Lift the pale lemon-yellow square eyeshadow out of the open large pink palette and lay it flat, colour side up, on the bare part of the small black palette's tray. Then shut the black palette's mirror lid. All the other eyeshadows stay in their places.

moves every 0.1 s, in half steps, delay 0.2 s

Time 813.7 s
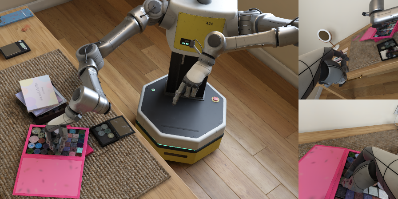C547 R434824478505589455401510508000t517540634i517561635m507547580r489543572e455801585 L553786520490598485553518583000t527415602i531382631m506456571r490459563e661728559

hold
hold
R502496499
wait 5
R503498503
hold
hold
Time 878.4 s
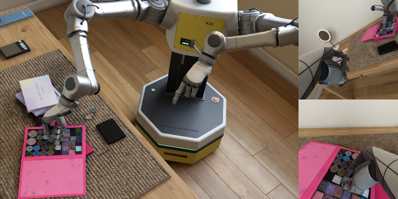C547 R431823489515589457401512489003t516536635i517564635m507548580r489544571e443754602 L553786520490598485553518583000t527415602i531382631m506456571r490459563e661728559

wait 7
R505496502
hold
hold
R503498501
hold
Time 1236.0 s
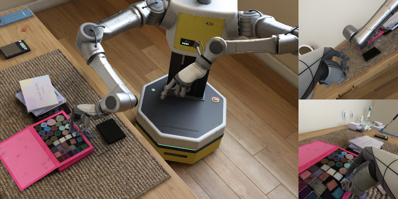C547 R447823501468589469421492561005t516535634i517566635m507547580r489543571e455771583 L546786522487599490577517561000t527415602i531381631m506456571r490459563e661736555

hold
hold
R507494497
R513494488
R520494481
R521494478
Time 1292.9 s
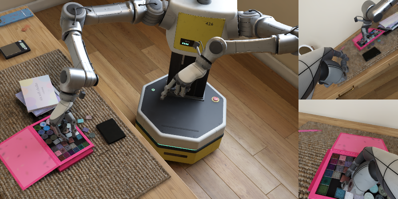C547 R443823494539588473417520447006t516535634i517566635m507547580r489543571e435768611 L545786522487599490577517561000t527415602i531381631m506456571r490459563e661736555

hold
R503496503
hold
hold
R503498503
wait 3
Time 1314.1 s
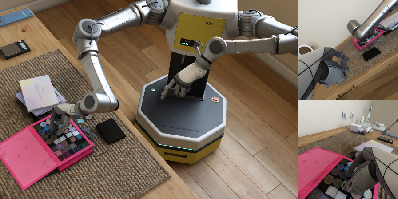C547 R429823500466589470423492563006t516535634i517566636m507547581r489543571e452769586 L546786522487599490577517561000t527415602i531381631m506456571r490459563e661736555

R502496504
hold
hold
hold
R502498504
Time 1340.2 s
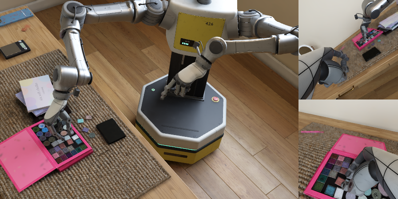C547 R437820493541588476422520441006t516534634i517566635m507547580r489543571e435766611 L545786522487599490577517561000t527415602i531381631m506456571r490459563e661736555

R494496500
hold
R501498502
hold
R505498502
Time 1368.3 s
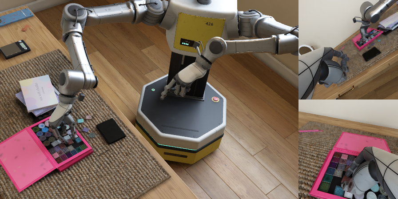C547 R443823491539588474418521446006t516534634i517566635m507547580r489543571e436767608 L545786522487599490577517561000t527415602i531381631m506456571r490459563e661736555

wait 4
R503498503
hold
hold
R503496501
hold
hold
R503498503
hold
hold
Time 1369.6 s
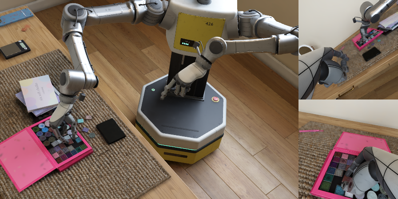C547 R444823491539588474418521446006t516534634i517567635m507547580r489543571e436767608 L545786522487599490577517561000t527415602i531381631m506456571r490459563e661736555

R503496501
hold
hold
hold
R503498503
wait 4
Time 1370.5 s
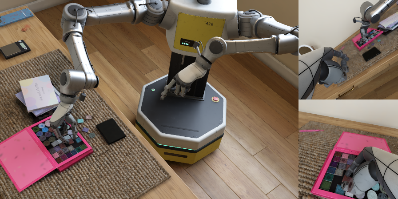C547 R444823491539588474418521446006t516534634i517567635m507547580r489543571e436767609 L546786522487599490577517561000t527415602i531381631m506456571r490459563e661736555

R502496499
R500494500
R501490502
R501488502
R503488501
R503490501
hold
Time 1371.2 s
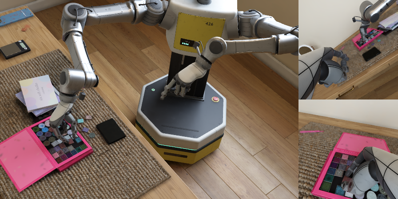C547 R444821491539588474418521446006t516534634i517567635m507547580r489543571e436766608 L545786522487599490577517561000t527415602i531381631m506456571r490459563e661736555

hold
R501498502
R502498504
R505496507498508505500
R509492511495518509500e501490502
R513490516494526511500e500492504
R515488520495532513500
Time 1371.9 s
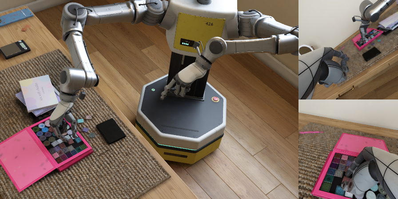C547 R444821491536589471415518450006t516534634i517567635m507547580r489543571e436765609 L545786522487599490577517561000t527415602i531381631m506456571r490459563e661736555

R515490522495534515500
R517490521495534515500
R521494524496534512500
R524496527497534510500
R526498531499536507500
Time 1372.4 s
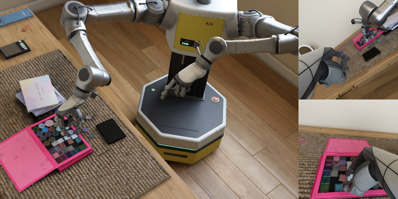C547 R446818496515590458403505477006t516534634i517567635m507547580r489543571e437765608 L545786522487599490577517561000t527415602i531381631m506456571r490459563e661736555

R526498532501538502500e516498472
R529500534502538499500e519496468
R529502534502538499500e522496465
R528504532503538501500e523502462
R524508527503536501500
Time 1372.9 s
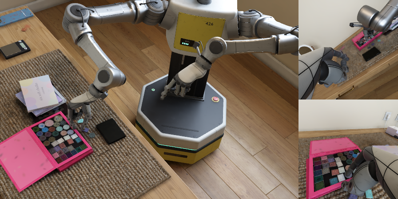C547 R452818504497589455401502510006t516534634i517567635m507547580r489543571e440764603 L546786522487599490577517561000t527415602i531381631m506456571r490459563e661736555

R519518520502524499500
R513528516502512499500
R508528510
R504522505502502499500
hold
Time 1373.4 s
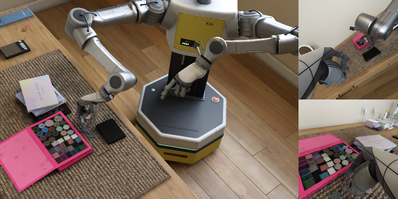C547 R456823510487589457405502532006t516534634i517567635m507547580r489543571e442767598 L545786522487599490577517561000t527415602i531381631m506456571r490459563e661736555

hold
R503498501
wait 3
R501500502
R503502501
R503504501
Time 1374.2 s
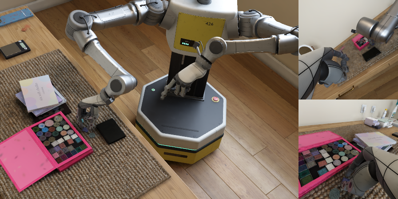C547 R456826510487590458405502532006t516534634i517567635m507547580r489543571e443768598 L546786522487599490577517561000t527415602i531381631m506456571r490459563e661736555

R503504501
R503502501
R503500501
hold
hold
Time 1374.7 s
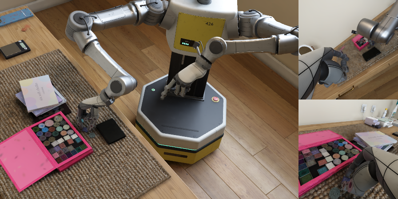C547 R456827510487590458405502532006t516534634i517567635m507547580r489543571e443768597 L545786522487599490577517561000t527415602i531381631m506456571r490459563e661736555

hold
hold
R501498502
hold
hold
R503498501
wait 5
R503500501
hold
hold
hold
hold
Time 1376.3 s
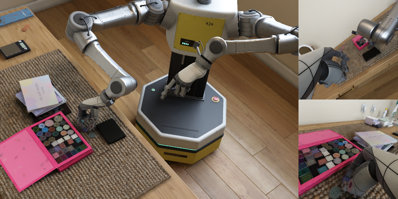C547 R456828510487590458405502532006t516534634i517567635m507547580r489543571e443769597 L546786522487599490577517561000t527415602i531381631m506456571r490459563e661736555

R502498504
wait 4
R503496501
hold
hold
R501496502
hold
hold
hold
Rt500503500i500497500
Rt501505500i500496500
Ri501496500
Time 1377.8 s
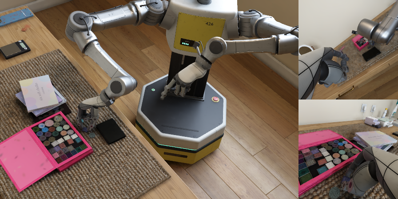C547 R456828510487590458405502532005t516535634i517566635m507547580r489543571e443769597 L545786522487599490577517561000t527415602i531381631m506456571r490459563e661736555

Rt501504500i501495500
Rt501504500i501495500
Ri500495500
Rt500501499i500498499r500500499
Rm500500498r500500498
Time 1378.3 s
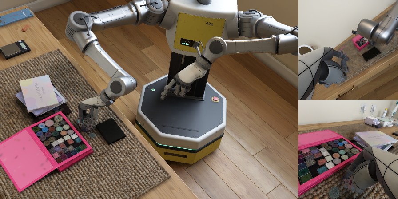C547 R456828510487590458405502532000t517540635i518561636m507547580r489543571e443769597 L546786522487599490577517561000t527415602i531381631m506456571r490459563e661736555

hold
Rm500500498r500500498
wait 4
Rt500503499i500497499m500500498
R503496501t500504499r500501499
Rm500500498r500501498
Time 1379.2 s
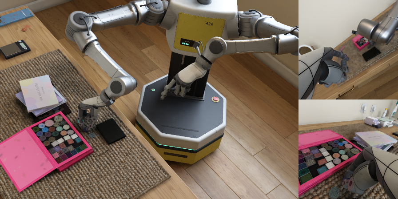C547 R456828510487590458405502532000t517539634i517561635m507547578r489543569e443769597 L545786522487599490577517561000t527415602i531381631m506456571r490459563e661736555

R503494501
R501492502m500500499
R501492502m500500499
R501488502
R503484501
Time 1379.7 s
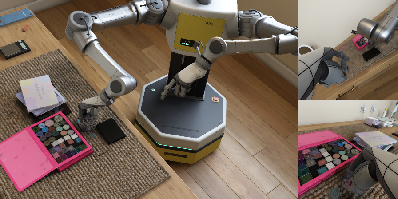C547 R456827510487590458405502532000t517539634i517561635m507547575r489544567e443768597 L545786522487599490577517561000t527415602i531381631m506456571r490459563e661736555

R503480501
R503476501
R501474502
R501476502
hold
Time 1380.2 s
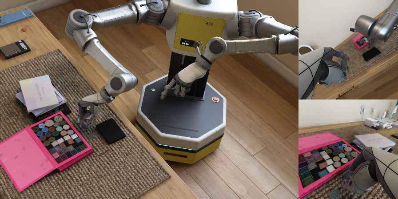C547 R456822510487590458405502532000t517539634i517561635m507547575r489544567e443766598 L546786522487599490577517561000t527415602i531381631m506456571r490459563e661736555

R503494501
hold
hold
R494494490498510501500e514496481
R484490476500520500500
R477488466500524500500
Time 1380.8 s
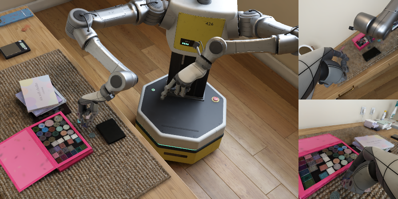C547 R456820509486590458406502535000t517539634i517561635m507547575r489544567e444765597 L545786522487599489577517561000t527415602i531381631m506456571r490459563e661736555

R475490461502528499500
R475492461504532498500
R478494463504534498500
R479496465504536498500
R478498463504536498500
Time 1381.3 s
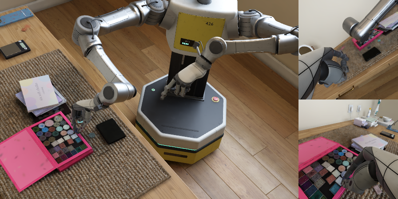C547 R448819499477591466419502559000t517539634i517561635m507547575r489544567e454767585 L545786522487599489577517561000t527415602i531381631m506456571r490459563e661736555

R478498463505532496500
R480500467506528493500
R483504475509520490500
R488512486511512489500
R492520497513508490500e612528447
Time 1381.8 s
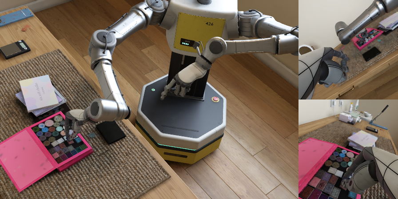C547 R442820490476595479439502579000t517539634i517561635m507547575r489544567e474772569 L546786522487599489577517561000t527415602i531381631m506456571r490459563e661736555

R496508500506506493500e619522453
R503486497497502499500e579514472
R504486500e532512489
Re506506498
R501498508
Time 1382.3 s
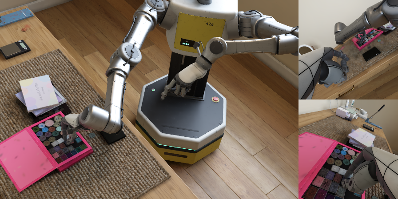C547 R441821488481597484442502582000t517539634i517561635m507547575r489544567e494776560 L546786522486599490577517561000t527415602i531381631m506456571r490459563e661736555

hold
hold
hold
Re507510497
R502500510e516516496
Re510512498
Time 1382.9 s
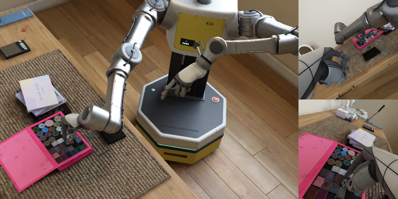C547 R441821488481597484442502582000t517539634i517561635m507547575r489544567e494777560 L546786522487599490577517561000t527415602i531381631m506456571r490459563e661736555

hold
hold
hold
R504498509500502500500
R504500509
R505500511500502500500e500504500
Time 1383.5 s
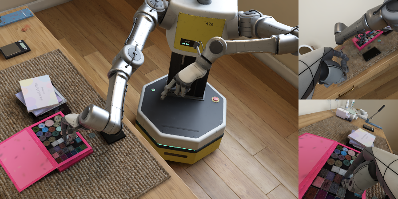C547 R441822488481597484442502582000t517539634i517561635m507547575r489544567e495778560 L546786522486599490577517561000t527415602i531381631m506456571r490459563e661736555

Re507508497
R504500509498502501500
R504500509
R505500511500502500500e484494504
Re473484507
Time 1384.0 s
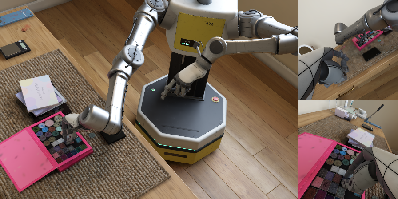C547 R441822489481597484444502583000t517539634i517561635m507547575r489544567e498780559 L546786522487599490577517561000t527415602i531381631m506456571r490459563e661736555

hold
hold
hold
hold
hold
hold
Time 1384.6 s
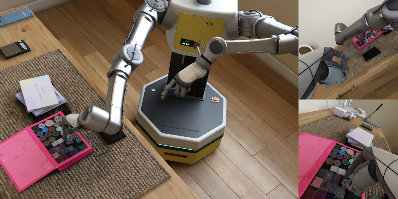C547 R442822489481597485445502583000t517539634i517561635m507547575r489544567e495778560 L546786522486599490577517561000t527415602i531381631m506456571r490459563e661736555

hold
hold
Re486492503
Re479486507
Re488492503
Re514512497
R503498507e527522491
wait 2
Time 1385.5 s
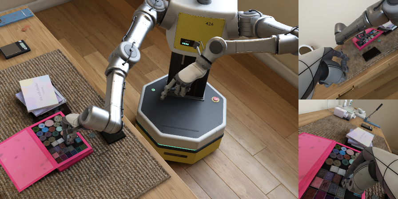C547 R441822489480597485445502583000t517539634i517561635m507547575r489544567e494776560 L546786522487599490577517561000t527415602i531381631m506456571r490459563e661736555

hold
R502498510e488496503
Re481490506
hold
hold
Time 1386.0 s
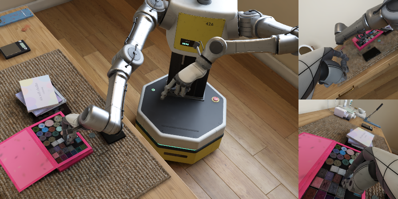C547 R441822489480597485445502583000t517539634i517561635m507547575r489544567e493776560 L546786522486599490577517561000t527415602i531381631m506456571r490459563e661736555

hold
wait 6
R504498509e494498502
Re490496502
hold
hold
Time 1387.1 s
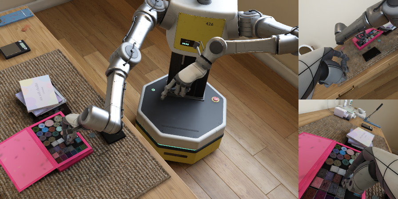C547 R441822489480597485445502583000t517539634i517561635m507547575r489544567e492775561 L546786522486599490577517561000t527415602i531381631m506456571r490459563e661736555

hold
R504496509
R506494510499500503500
R505492511497500503500
R505492511495500504500
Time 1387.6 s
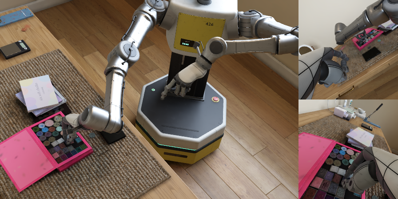C547 R442822489480597485445502583000t517539634i517561635m507547575r489544567e488772562 L546786522486599490577517561000t527415602i531381631m506456571r490459563e661736555

R506494508493500505500
R505496507494500507500
hold
hold
R502498506
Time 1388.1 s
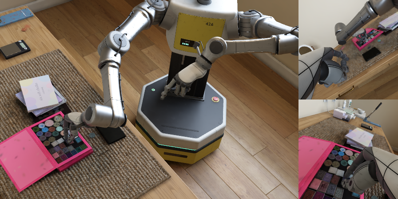C547 R442821490475595481444502583000t517539634i517561635m507547575r489544567e480766566 L546786522486599490577517561000t527415602i531381631m506456571r490459563e661736555

hold
hold
hold
hold
hold
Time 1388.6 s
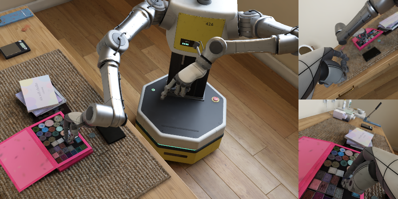C547 R442821490475595481445502583000t517539634i517561635m507547575r489544567e480766567 L546786522487599490577517561000t527415602i531381631m506456571r490459563e661736555

R503496501
R502496499
hold
hold
R502498504
hold
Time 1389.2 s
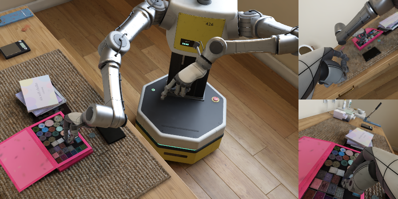C547 R442821490475595481445502583000t517539634i517561635m507547575r489544567e481767566 L546786522487599490577517561000t527415602i531381631m506456571r490459563e661736555

hold
R502500504
R501500502
hold
R501500502
hold
R502500504
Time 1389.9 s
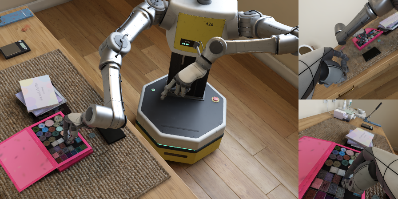C547 R442822489475595481444502583000t517539634i517561635m507547575r489544567e482768565 L546786522487599490577517561000t527415602i531381631m506456571r490459563e661736555

R502500504
R501500502
R501500502500502500500
hold
hold
